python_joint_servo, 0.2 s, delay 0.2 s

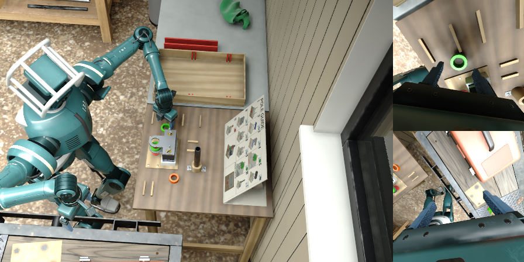R joints -5 127 33 103 -48 103 -150, 342 -338 411, 0 0 -100, 0 -100 0, 110. L joints 95 77 -111 125 -98 77 -56, 345 321 66, -1 0 -100, 97 -26 -1, 68. Torso joints 393. Base. Camera 895 -753 1871, -18 51 -84, 92 39 4
right.servo_j([-0.092, 2.209, 0.579, 1.791, -0.831, 1.795, -2.610])
right.gripper.move(0.110)
left.servo_j([1.651, 1.338, -1.931, 2.174, -1.713, 1.337, -0.984])
left.gripper.move(0.068)
torso.move(0.393)
base.move(0.000, 0.000, 0.000)

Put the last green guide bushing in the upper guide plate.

left.servo_j([1.636, 1.336, -1.936, 2.170, -1.727, 1.317, -0.982])
